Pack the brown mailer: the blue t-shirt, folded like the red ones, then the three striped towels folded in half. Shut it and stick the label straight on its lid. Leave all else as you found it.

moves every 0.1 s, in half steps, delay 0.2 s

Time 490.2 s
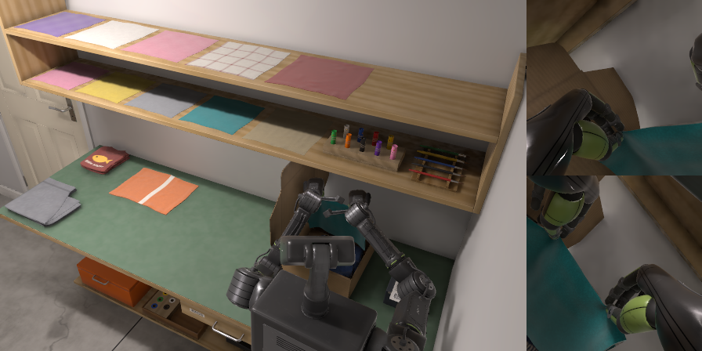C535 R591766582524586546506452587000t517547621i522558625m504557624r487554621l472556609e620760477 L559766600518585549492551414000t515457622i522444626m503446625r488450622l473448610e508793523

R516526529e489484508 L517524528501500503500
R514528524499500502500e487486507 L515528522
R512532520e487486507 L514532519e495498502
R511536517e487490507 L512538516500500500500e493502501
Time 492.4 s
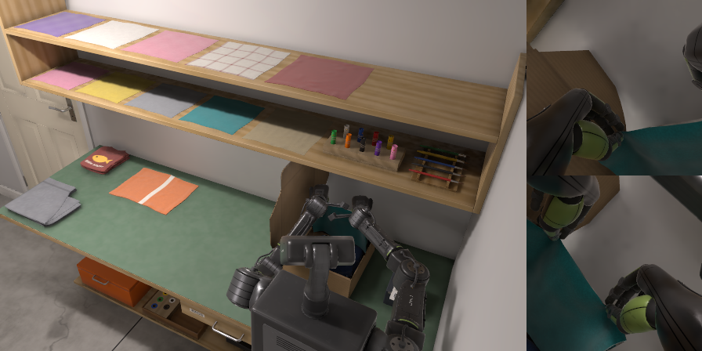C535 R597783595523587545507453588000t517547621i522558625m504557624r487554621l472556609e616753480 L565783613515586549491550414000t515457622i522444626m503446625r488450622l473448610e508794522

L502498497e542510478
L499498497500498500500e536506481
Le519502490
hold
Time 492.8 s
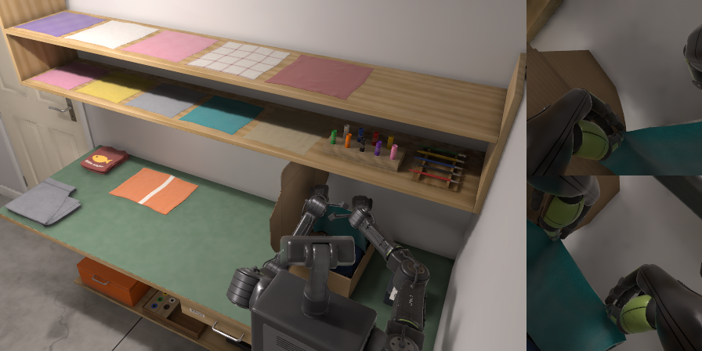C535 R597783595523587545507453588000t517547621i522558625m504557624r487554621l472556609e616753480 L565783613515586549491550414000t515457622i522444626m503446625r488450622l473448610e515796518

hold
hold
hold
R500502496 L502500497
R500508496 L502506497e487500507
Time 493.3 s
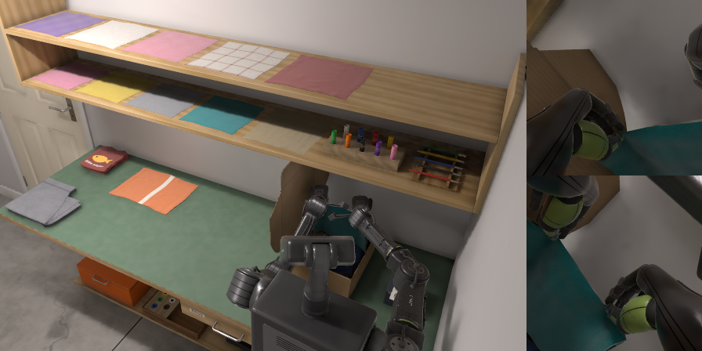C535 R597783595523587545507453588000t517547621i522558625m504557624r487554621l472556609e616753480 L565783613515586549491550414000t515457622i522444626m503446625r488450622l473448610e516797518

R501518494 L501518494e473502508
R499526493 L497526494e467504507
R497532489 L496530491e469508503
R494534485 L496534486e475514495
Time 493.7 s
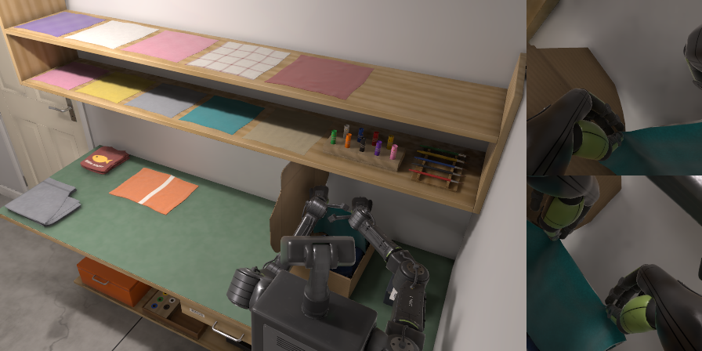C535 R597786595523587545507453588000t517547621i522558625m504557624r487554621l472556609e616755480 L565786613514586549491550414000t515457622i522444626m503446625r488450622l473448610e511797518

R493534480 L495534481
R491532475 L490532476
R490534472 L486532472
R487532470 L484530471
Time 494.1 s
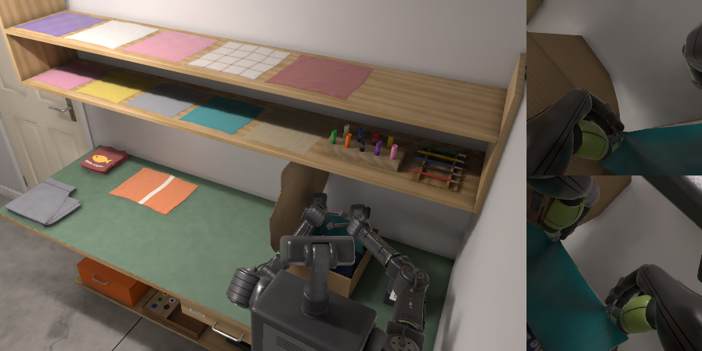C535 R596794592523587545507453588000t517547621i522558625m504557624r487554621l472556609e618760478 L564794610515586549491550414000t515457622i522444626m503446625r488450622l473448610e506802516

R487530470 L486530472
R487528470 L486528472
R487528470497500501500 L486526472497500501500
R487528470 L486526472496500503500
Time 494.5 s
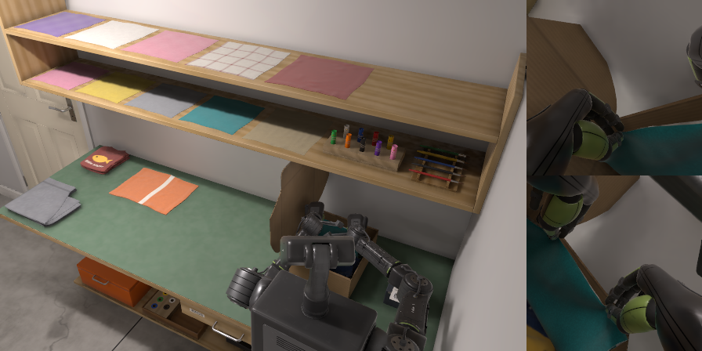C535 R593801586523586545507453588000t517547621i522558625m504557624r487554621l472556609e620766475 L561802604515586549491550414000t515457622i522444626m503446625r488450622l473448610e501808510

R485528469496500503500 L485526469496500503500
R484526471496500503500e506510494 L485526469
R483524468 L483526468496500503500
R483522468497500501500 L483524468
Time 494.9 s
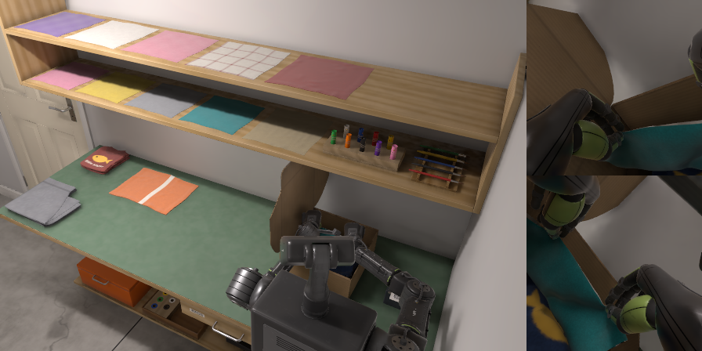C535 R590808580521588543507455589000t517547621i522558625m504557624r487554621l472556609e622769473 L557808598514587547490548413000t515457622i522444626m503446625r488450622l473448610e497812505

R484522466495500502500 L483520468496498503500
R483520468494500503500 L483520468496498503500
R484520466493500505500 L483520468493500505500
R484518466490500506500 L483520468490500506500
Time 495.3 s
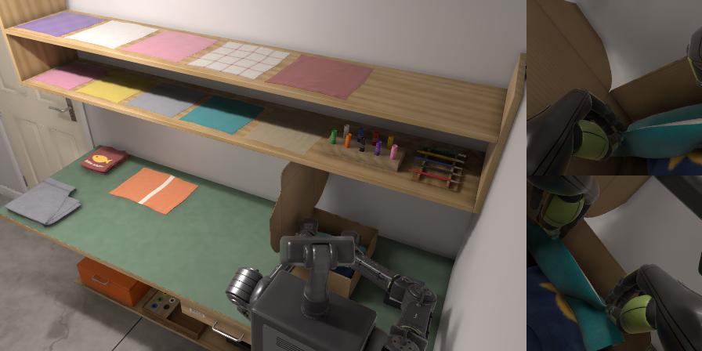C535 R586813574521589540508457590000t517547621i522558625m504557624r487554621l472556609e624773471 L554813592512589545490546412000t515457622i522444626m503446625r488450622l473448610e494815500

R484518466488500505500t500508496 L483516468488498505500
R483516465488500505500 L483516465488498505500e487502490
R483514468490500506500 L485512469490498506500
R488510473491500504500 L488510473490498506500
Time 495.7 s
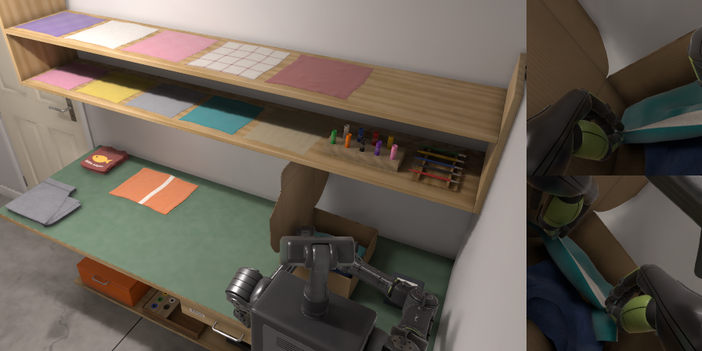C535 R582818566517593534509465593000t517549621i522556624m504557624r487554621l472556609e625775469 L550818585509592538489539408000t515457622i522444626m503446625r488450622l473448610e491816496

R493506480494500503500 L491506479
R496502486496500503500 L494502485496500503500
R498500492e501494503
hold
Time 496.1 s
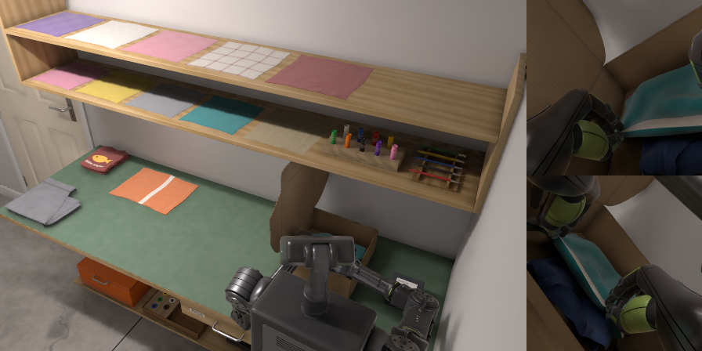C535 R580821562514595528510470595000t517548621i522557624m504557624r487554621l472556609e625776469 L547821580506594533489533406000t515457622i522444626m503446625r488450622l473448610e489817495

hold
hold
hold
hold
R500498496497500501500 L500498496497500501500
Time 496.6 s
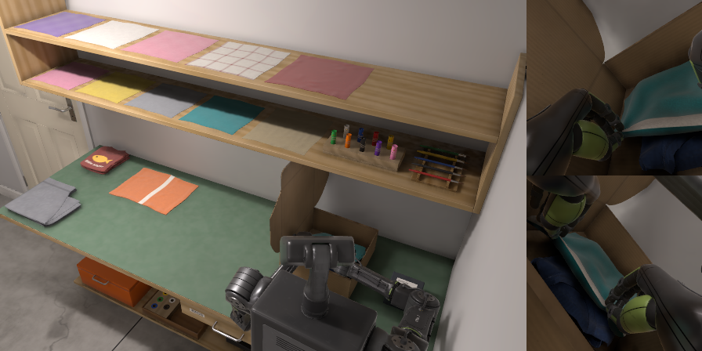C535 R579821561514595528510471595000t517548621i522557624m504557624r487554621l472556609e625775469 L547821579505595532489533406000t515457622i522444626m503446625r488450622l473448610e489817495

R498500495494500503500 L498498495495500502500
R499502493490500506500 L497500494491500504500
R499502490487500507500 L498502492487498507500
R497504489483500509500 L499506490483498509500
R496508491481500510500 L499508490481498510500
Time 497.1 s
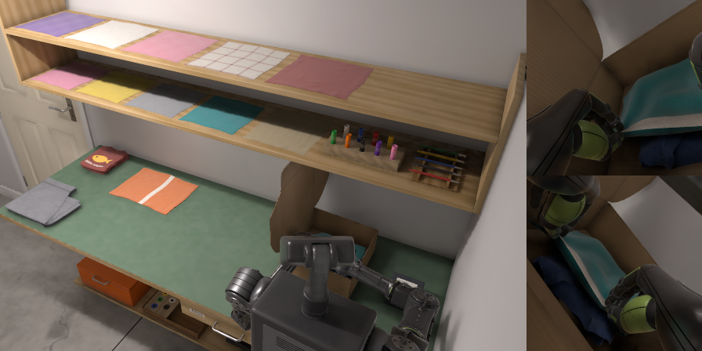C535 R579822560511597522511477597000t517548621i522557624m504557624r487554621l472556609e625774469 L546822578503596527488527404000t515457622i522444626m503446625r488450622l473448610e491816496

R498510492483500511500 L498510492483498511500
R498508495484500507500 L499512493483498509500
R498506495488500505500 L500510496490500506500
R498502495494500503500 L499506497494500503500t502486494
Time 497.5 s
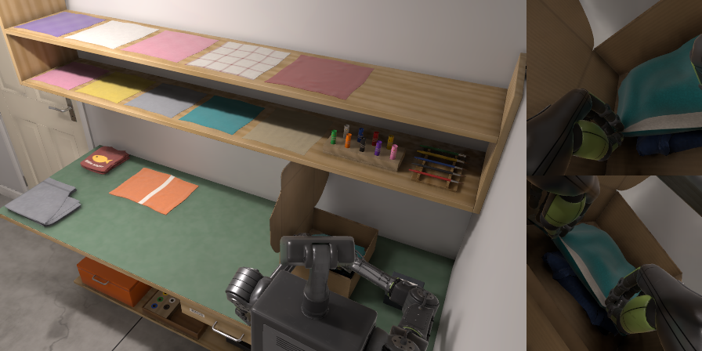C535 R578824558504599509512490599000t517548621i522557624m504557624r487554621l472556609e624773470 L546824576495599514489513402000t515457622i522444626m503446625r488450622l473448610e495815500

Rt500503499i499495498m500499500r500502500l500502500 Lt501491497i498507497m501501499r500497500l499497500
Rt499492502i499500500m500502501r500505500l500505500 Lt500502500i499500499m501496500r500493500l499492500
Rt498485504i499504501m500504502r500508500l500507500 L502496497t500509502i499495500m500493501r500493500l500490500
R501498498t498484503i499505501m500504501l500506500 Lt500511502i500495500m500493501r500493499l500493500
